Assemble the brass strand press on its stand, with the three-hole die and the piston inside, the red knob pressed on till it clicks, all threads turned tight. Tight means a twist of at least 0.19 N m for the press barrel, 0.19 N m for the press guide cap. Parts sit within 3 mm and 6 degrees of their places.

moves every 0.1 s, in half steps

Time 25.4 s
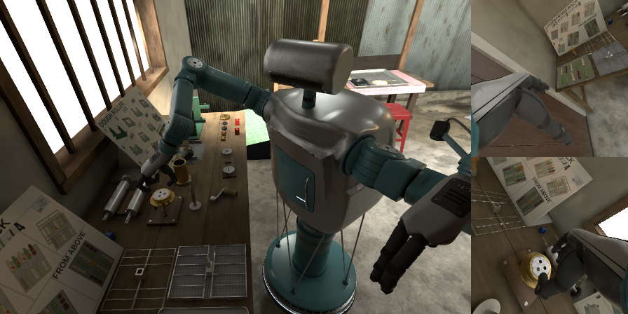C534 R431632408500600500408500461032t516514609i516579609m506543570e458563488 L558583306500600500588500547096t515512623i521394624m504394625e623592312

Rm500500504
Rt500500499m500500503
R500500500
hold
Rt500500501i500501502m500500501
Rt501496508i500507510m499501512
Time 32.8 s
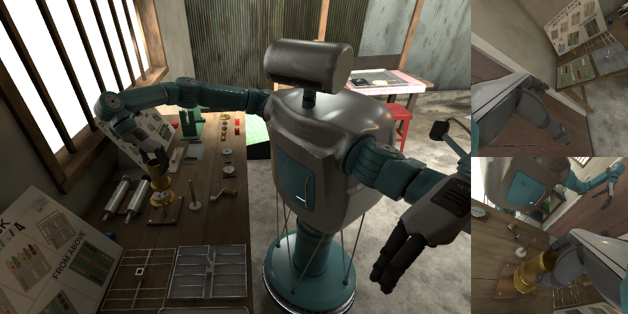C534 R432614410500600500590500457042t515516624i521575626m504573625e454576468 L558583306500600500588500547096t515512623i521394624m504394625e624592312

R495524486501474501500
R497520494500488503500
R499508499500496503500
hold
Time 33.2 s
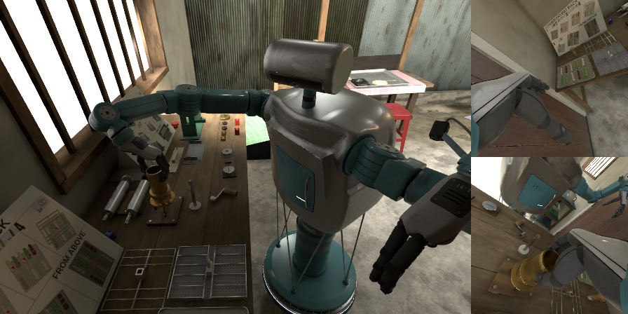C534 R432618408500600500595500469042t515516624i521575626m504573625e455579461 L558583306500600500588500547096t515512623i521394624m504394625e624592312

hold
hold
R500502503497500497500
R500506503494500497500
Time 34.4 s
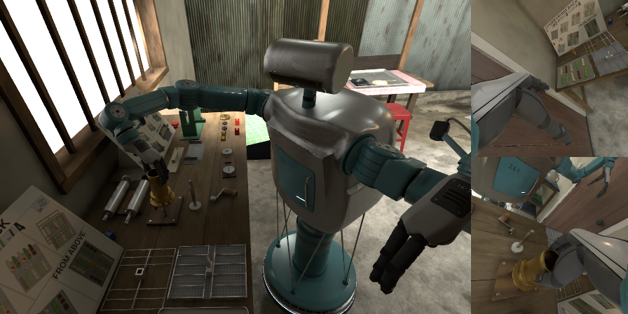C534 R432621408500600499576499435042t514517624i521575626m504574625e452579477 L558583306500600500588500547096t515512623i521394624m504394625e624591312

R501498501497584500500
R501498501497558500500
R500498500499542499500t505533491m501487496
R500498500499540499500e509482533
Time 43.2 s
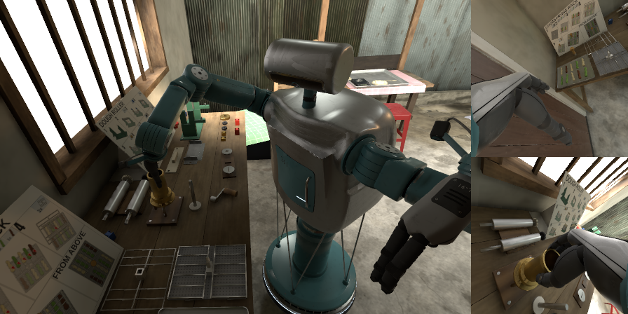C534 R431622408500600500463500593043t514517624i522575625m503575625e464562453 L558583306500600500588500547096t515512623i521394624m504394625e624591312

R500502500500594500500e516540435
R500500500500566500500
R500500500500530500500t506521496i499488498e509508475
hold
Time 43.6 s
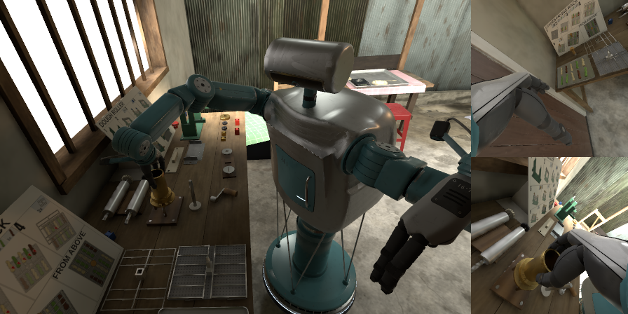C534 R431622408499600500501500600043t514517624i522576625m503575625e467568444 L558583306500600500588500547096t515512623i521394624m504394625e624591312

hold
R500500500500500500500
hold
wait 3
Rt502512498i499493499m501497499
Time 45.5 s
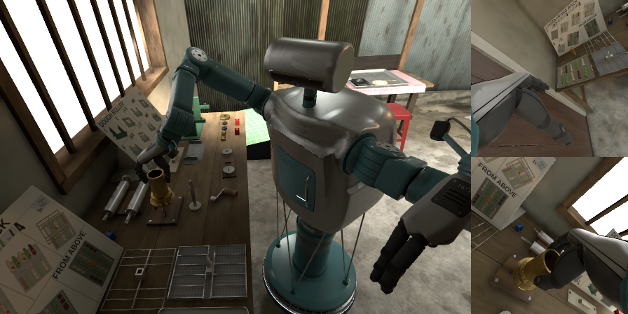C534 R431622407500600501400499509056t515511624i521582625m504582625e463554475 L558583306500600500588500547096t515512623i521394624m504394625e625591313

R501500501499382499500e485528609
R500502503500390497500
R499502501499398499500
R500502500499404499500
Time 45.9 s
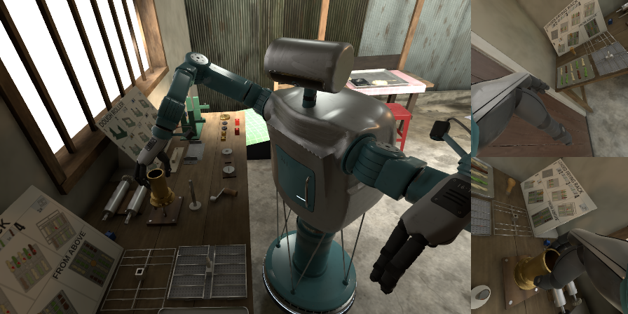C534 R432622407499600501431500427056t515511624i521582625m504582625e460561495 L558583306500600500588500547096t515512623i521394624m504394625e624591313

R499502501500410500500
R499500501501412499500
R499502501500410497500
R499502501500410497500
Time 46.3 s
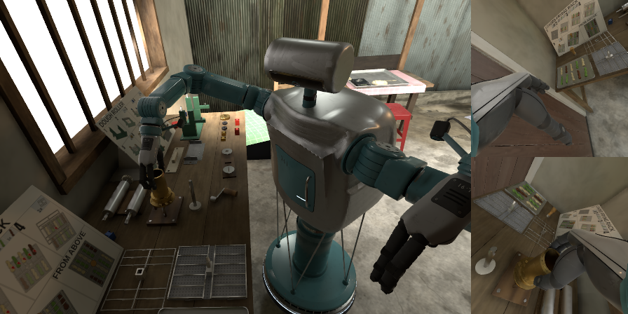C534 R432622408500600501490501401056t515511624i521582625m504582625e456573500 L558583306500600500588500547096t515512623i521394624m504394625e624591313

R499502501500404500500
R500500500500392500500
R499502499500384500500e484526399
R499502499500380500500
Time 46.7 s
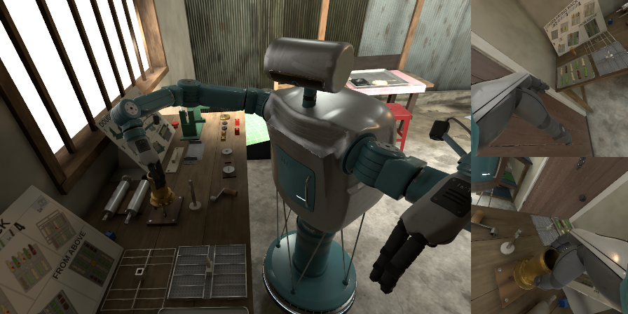C534 R431622408500600500563500423056t515511624i521582625m504582625e452582486 L558583306500600500588500547096t515512623i521394624m504394625e624591313

R500500500501386501500
R501502501503400500500
R500500500503424500500
R500500500504458502500
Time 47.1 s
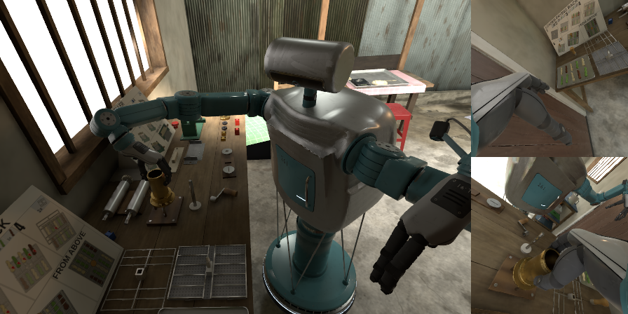C534 R431622408501600499597499476056t515511624i521582625m504582625e455584460 L558583306500600500588500547096t515512623i521394624m504394625e625591313

R501500501
hold
hold
R497500500501502501500t500505500i500495500m500495500
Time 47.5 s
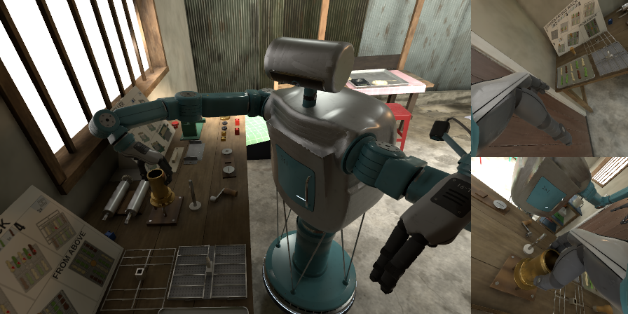C534 R431622408500600500598500479056t515511624i521582625m504582625e456583457 L558583306500600500588500547096t515512623i521394624m504394625e625591313

R497500500501504501500t500511500i500490500m500490500
Rt500512500i500488500m500488500
R500498500500508500500t500503500i500498500m500500499
R497500500500528500500t501510498i499495498m500499498e489494541
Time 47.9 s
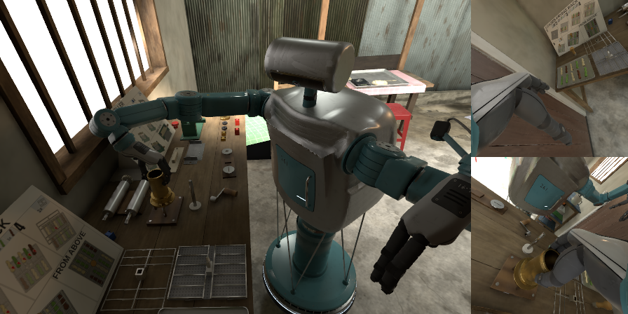C534 R431622408500600501596501473046t515516625i522577626m504577626e455583458 L558583306500600500588500547096t515512623i521394624m504394625e625591313

R497500500499554501500t501518496i499490498m500496498
R500500500499582501500t501518497i499488498m500494499
R500500500499602501500t501519497i499485498m500491499e489492630
R500500500497612500500
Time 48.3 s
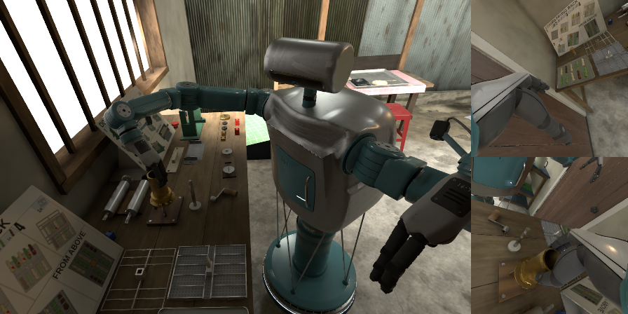C534 R431622408499600502563502422044t515518625i521577625m504577625e452582479 L558583306500600500588500547096t515512623i521394624m504394625e624591313

R500500500497612500500t501519496
R499500499497608500500e518470588
R499500499497602500500e523446561
R499500499497596500500
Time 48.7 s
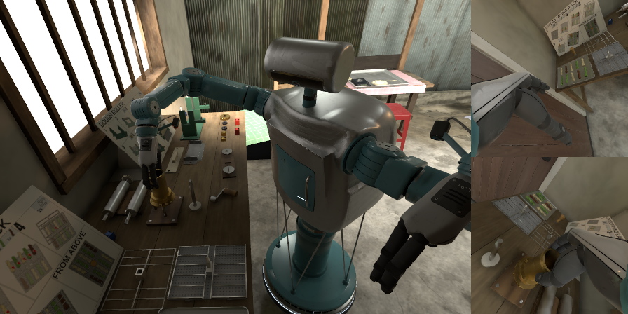C534 R432622408500600501491501400044t515517625i521576625m504576625e455575498 L558583306500600500588500547096t515512623i521394624m504394625e625591313

R497500500499590501500e526436519
R497500500499588501500
R499500499499588501500
R499500499497590500500e504476469
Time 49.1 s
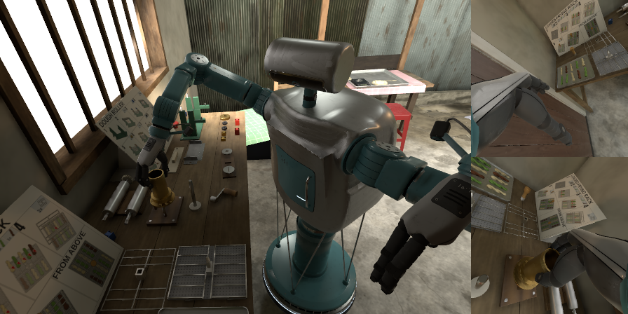C534 R431622408499600501433500426044t515517625i521576625m504576625e460562498 L558583306500600500588500547096t515512623i521394624m504394625e624591313

R497500500499596499500
R497500500500606500500
R497500500500612503500
R497500500500612503500e515472400
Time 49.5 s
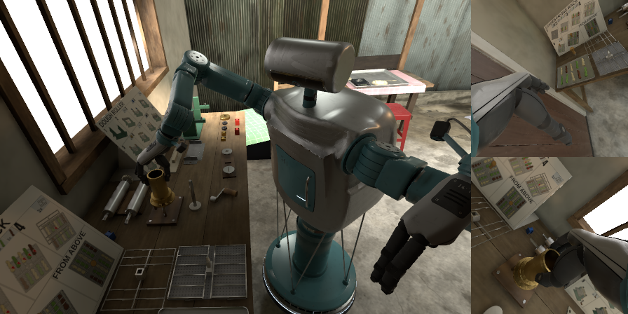C534 R431622407500600501400500493044t515516624i521575625m504575625e460558483 L558583306500600500588500547096t515512623i521394624m504394625e625591313

R497500500499612501500
R497500500499612501500
R499500501500596500500i499489498m500495499e513510415
R500500500500568500500
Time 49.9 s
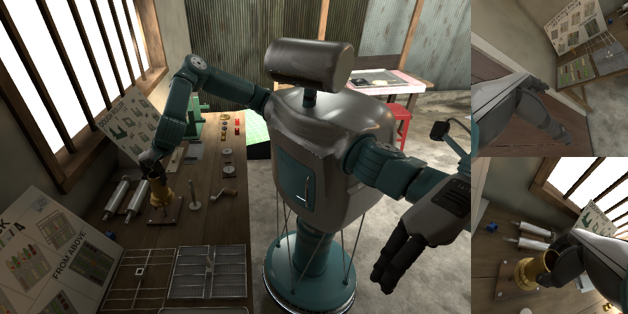C534 R431623407500600500421500562044t514516624i521575626m504576626e463557463 L558583306500600500588500547096t515512623i521394624m504394625e624591313

R500500500500550500500
R500500503500544500500
R500500503500544500500t506521496m501494498
R501500501501544501500
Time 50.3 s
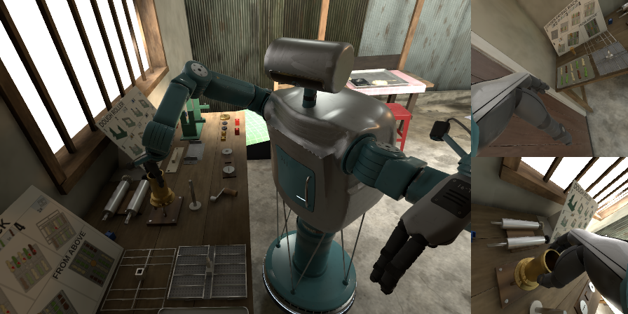C534 R431623407500600500445500584044t511517624i522575626m504576626e464560455 L558583306500600500588500547096t515512623i521394624m504394625e624591313

R501500501500536500500
R500500500500526500500
R500498500500518500500t509521496
R501498501500516500500
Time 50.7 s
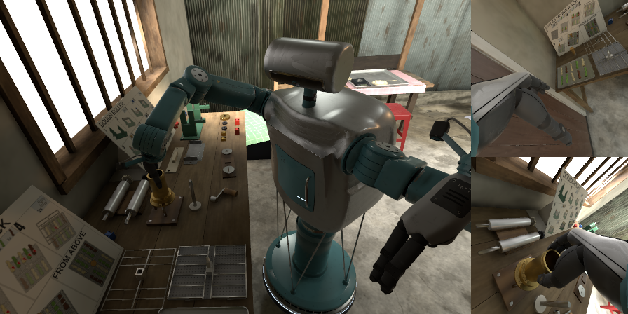C534 R431623407499600500459499591043t511517624i522575626m505576625e465563451 L558583306500600500588500547096t515512623i521394624m504394625e624591313

R500500500500496500500
R500500500
Rt509521496m499493498
hold
hold
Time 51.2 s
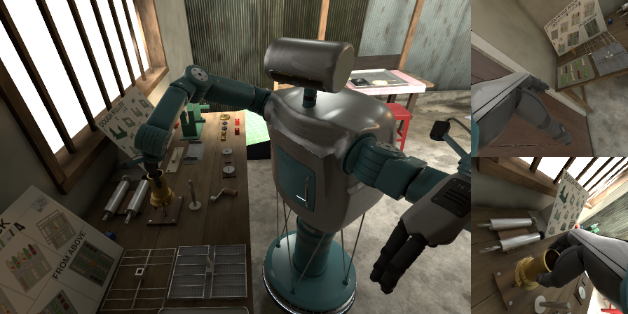C534 R431623407499600500457499590043t513517624i522575626m504576625e464563452 L558583306500600500588500547096t515512623i521394624m504394625e625591313

R500500500500506500500
R500500500500510500500
hold
R500500500500504500500
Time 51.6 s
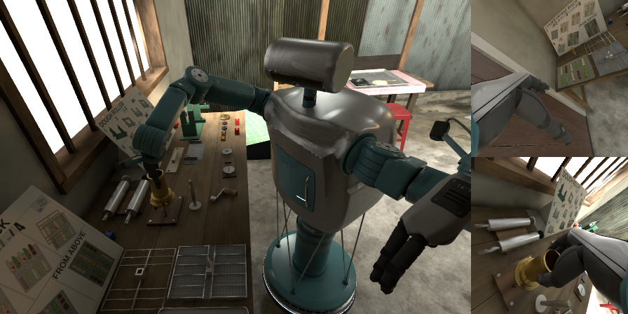C534 R431623407499600500460499592043t513517624i522575626m503576625e465563451 L558583306500600500588500547096t515512623i521394624m504394625e625591313

hold
Rt509521496
Rt507516497i499491498m501495499
R500498500t502505500i499497500m500498500
Rt500499500i500501500m500501500
Rt500499500i500501500
Rt500499500i500502500m500502500
Rt500498500i500502500m500502500
Rt500495500i500506500m500505500
Rt501496500m500504500
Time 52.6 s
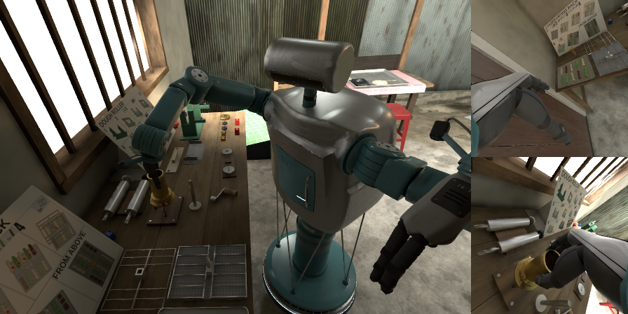C534 R431622407499600500461500592051t513513624i522579626m503580625e465563451 L558583306500600500588500547096t515512623i521394624m504394625e625591313

Ri499503500
R501490501t501499500m501501500
R503470500500498500500t501500500
R507454502500484500500
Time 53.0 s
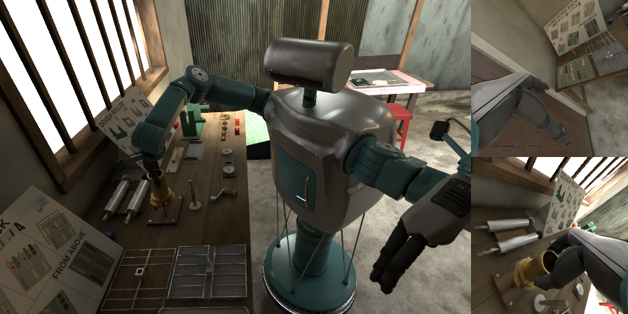C534 R431620407499600500461500592057t514511624i521583626m504582625e465562451 L558583306500600500588500547096t515512623i521394624m504394625e625591313

R518450502500454500500
R532456505500428500500e508444564
R547468505500414500500e507448577
R556480507500410500500e502462584
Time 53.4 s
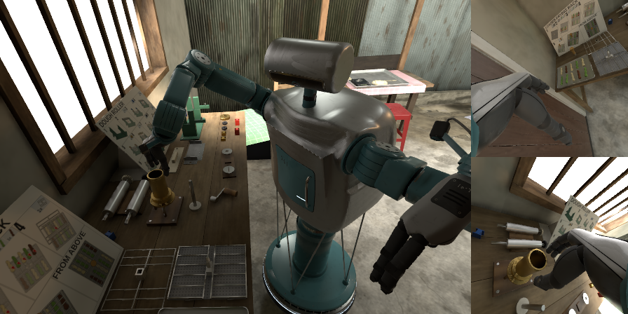C534 R437611408499600500424499565057t515511624i521583626m504583625e467552463 L558583306500600500588500547096t515512623i521394624m504394625e624591313

R559488507500410497500e500476583
R559494507500412497500
R561498506501412499500
R556508507500412500500
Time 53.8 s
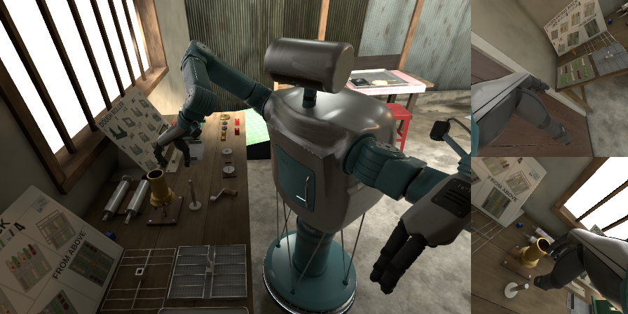C534 R450609410499600500400499504057t515511624i521583626m504583625e466549480 L558583306500600500588500547096t515512623i521394624m504394625e624591312

R544526505500416497500e484528573
R527540505500424497500e482538565
R513542502501436499500e480542555
R504538502500450500500e484542541
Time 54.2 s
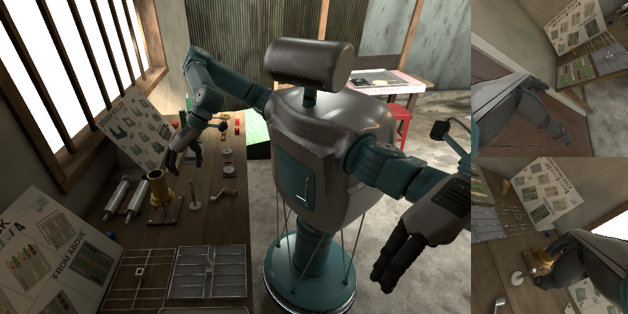C534 R457616411499600500413500450057t515511624i521583626m504583625e462556494 L558583306500600500588500547096t515512623i521394624m504394625e625591313

R500536500499466499500e488534525
R500528500500482497500
R500514500501492499500
R500504500500498500500
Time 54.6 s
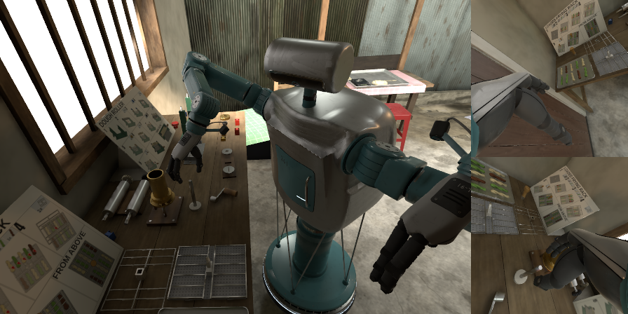C534 R457621411500600501423500436057t515511624i521583626m504583625e460561497 L558583306500600500588500547096t515512623i521394624m504394625e624591313

hold
hold
R500506500t500505500i500496500m500495500
R500512500
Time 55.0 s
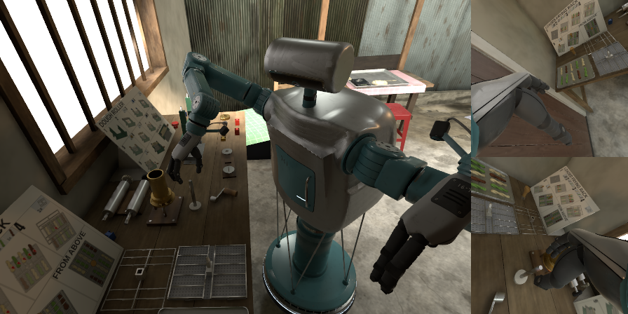C534 R457622411500600500423500436052t515513624i521581626m504580625e460561498 L558583306500600500588500547096t515512623i521394624m504394625e624591313

R500514500t500505500i500495500m500495500
R500514500t500504500i500495500m500495500
R500516500t500504500i500494500m500495500
R500516500t500504500i500494500m500495500
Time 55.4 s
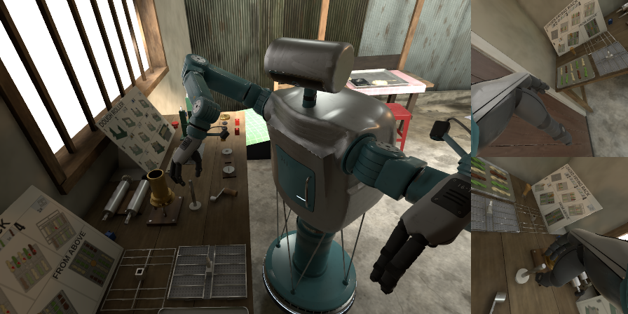C534 R457625411500600500423500436041t515518624i521574626m504574625e459563497 L558583306500600500588500547096t515512623i521394624m504394625e624591313

R500516500t500504500i500494500m500495500
R500516500t500504500i500494500m500495500
R500516500t500504500i500493500m500495500
R500516500t500505500i500493500m500495500
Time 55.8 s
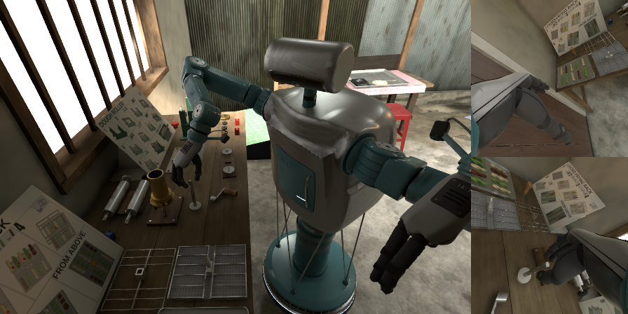C534 R457629410500600500423500436029t515523625i521566626m504567625e458565497 L558583306500600500588500547096t515512623i521394624m504394625e624591313

R500516500t500505500i500493500m500495500
R501516501t500505500i500493500m500495500
R500514500t500505500i500493500m500495500
R500512500t500505500i500493500m500495500
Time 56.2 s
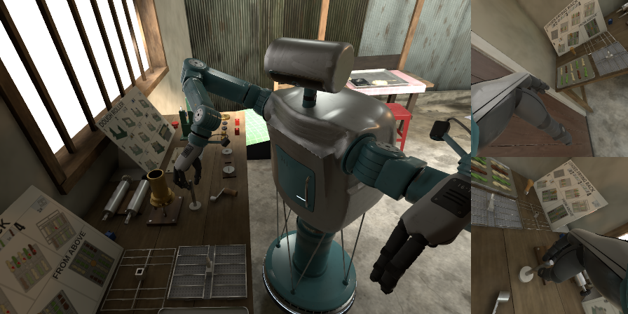C534 R457632411500600500423500436015t515529625i521557626m504561626e457566496 L558583306500600500588500547096t515512623i521394624m504394625e624591313

R500510500t500505500i500493500m500495500
R500508500t500505500i500494499m500495500
Rt500506500m500494500
R500502500t500506500m500494500
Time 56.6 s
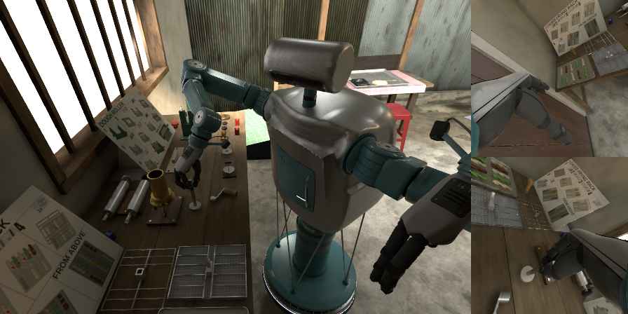C534 R457633411500600500423500436004t516534625i521551625m504555626e457567496 L558583306500600500588500547096t515512623i521394624m504394625e624591313

Rt500502499i500499499m500499499
Rt500506498i500496499m500499498
Rt500509497i499494498m500497498
Rt500511497i499493498m500496498
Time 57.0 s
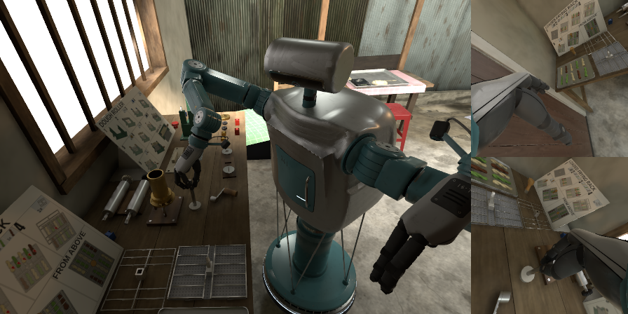C534 R457633411500600500423500436002t516536624i521549625m504556626e457567496 L558583306500600500588500547096t515512623i521394624m504394625e624591313

R500496500m500495498
R500478500m500493497e507484504
R500452500499500501500t501510497e514472509
R500424500496500504500i500496498m501492497e521464516
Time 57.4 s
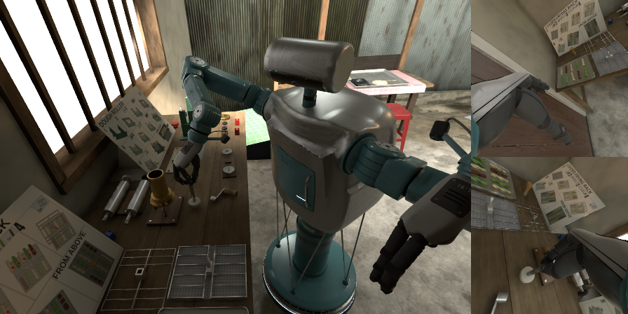C534 R457627411499600499423499436000t515537624i521547625m504556626e458564497 L558583306500600500588500547096t515512623i521394624m504394625e625591313

R501406501494502508500
R501394501491502511500t500510497i499494498m501493497
R499390501491502511500
R486392503491502511500e528466520
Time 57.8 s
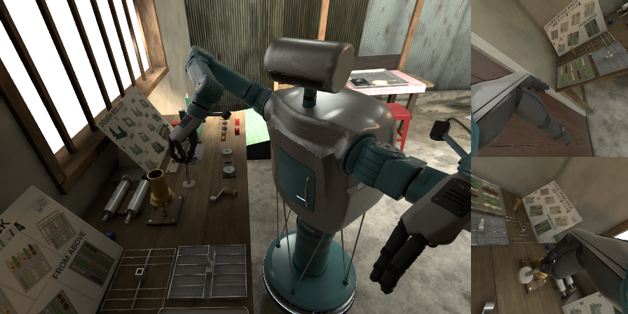C534 R456604411492599493423489437000t515536624i520547624m504556626e463557501 L558583306500600500588500547096t515512623i521394624m504394625e624591313

R470398501491502511500e524472519
R450414500491502511500
R435436501493502510500
R432462501493502510500
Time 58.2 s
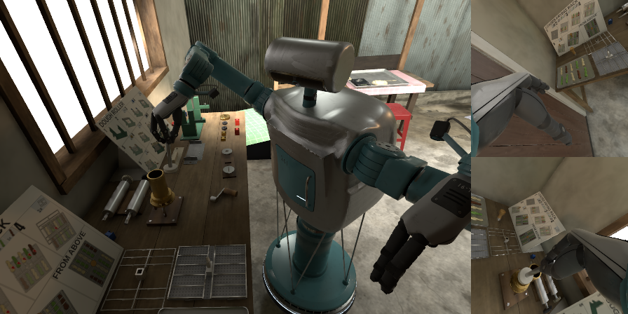C534 R445588411484598488423480439000t515536624i520546624m504556626e467554505 L558583306500600500588500547096t515512623i521394624m504394625e625591313

R436482500494502508500
R453502500496502507500
R470514501
R487514501
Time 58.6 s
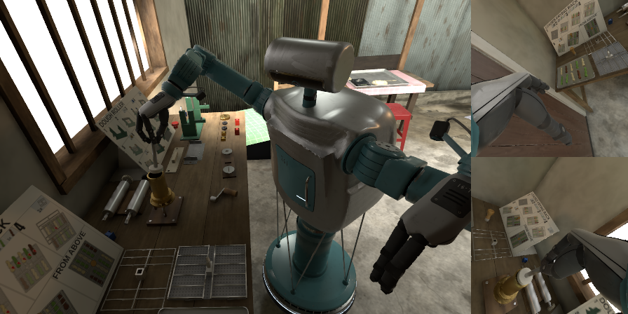C534 R436589411481597485423476441000t515536624i520546624m504556626e465557505 L558583306500600500588500547096t515512623i521394624m504394625e625591313

hold
hold
hold
R499498499
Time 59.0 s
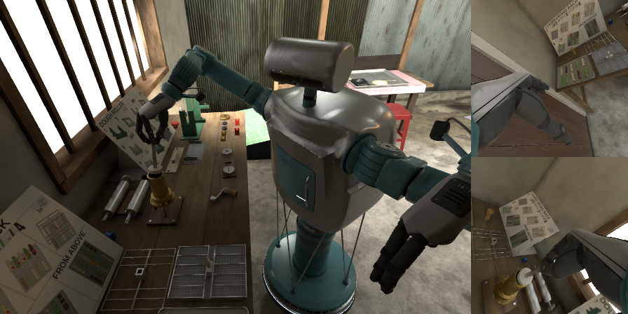C534 R436589411480597485423475441000t515536624i520546624m504556626e465557506 L558583306500600500588500547096t515512623i521394624m504394625e625591313

R496500496
R494502494
R493502493
R493502493
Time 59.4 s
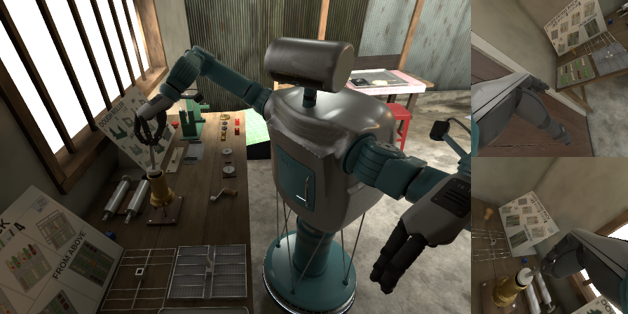C534 R435589409480597485423475441000t515536624i520546624m504556626e464557505 L558583306500600500588500547096t515512623i521394624m504394625e625591313

R496502496
R499502499e503496500
R500504500e503496500
R500506500e500500500
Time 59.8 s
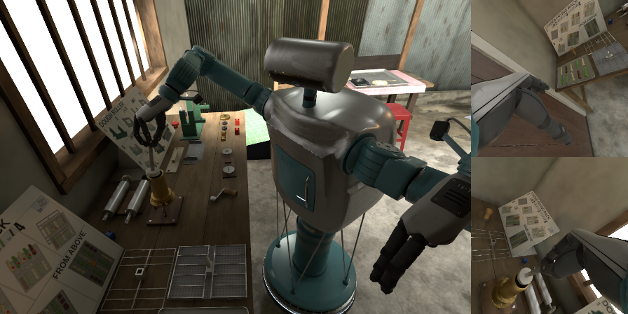C534 R434590409480597485423475441000t515536624i520546624m504556626e464557504 L558583306500600500588500547096t515512623i521394624m504394625e625591313

R503506503e500502503
R506504506
R507502507
R507502504
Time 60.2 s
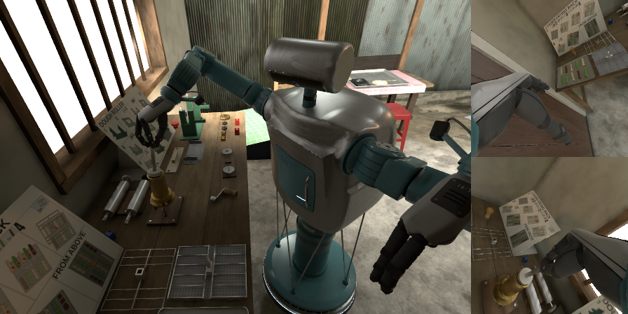C534 R435591410480597485423475441000t515536624i520546624m504556626e464558505 L558583306500600500588500547096t515512623i521394624m504394625e625591313

R506504503t502510497i500495498m500492496
R504506502
R501508501
R500508500
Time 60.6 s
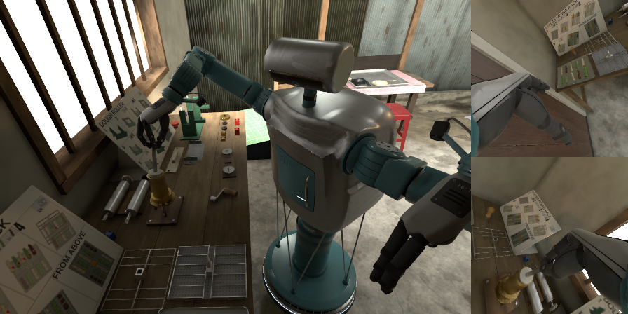C534 R436592410480597485423475441000t516536624i521546624m504555626e464558506 L558583306500600500588500547096t515512623i521394624m504394625e625591313

R499506499
hold
R500500500
hold
R499502499500500497500
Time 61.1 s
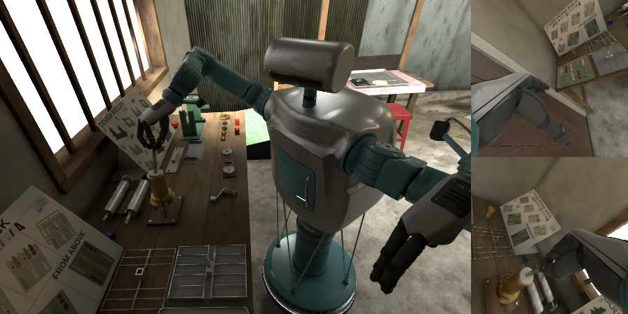C534 R436593410481597485423476441000t516536624i521546624m504555626e464558506 L558583306500600500588500547096t515512623i521394624m504394625e625591313

R489512494506500492500
R480524488512500486500
R482538487510500485500
R486546488509500486500
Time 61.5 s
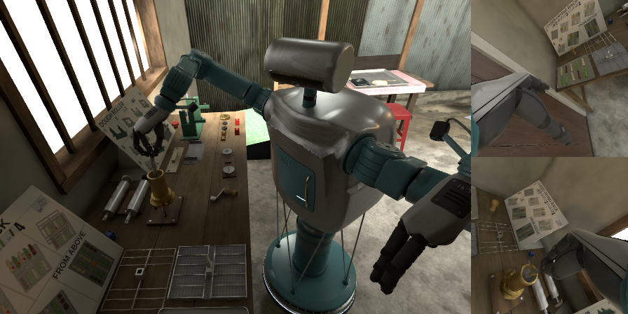C534 R433599408490599492421487440000t516536624i521546624m504555626e462559501 L558583306500600500588500547096t515512623i521394624m504394625e625591313

R487550493509500489500e491506479
R490548493509500492500t500510497e491508481
R493540493506500494500e490512487
R494534497502500496500e493512496
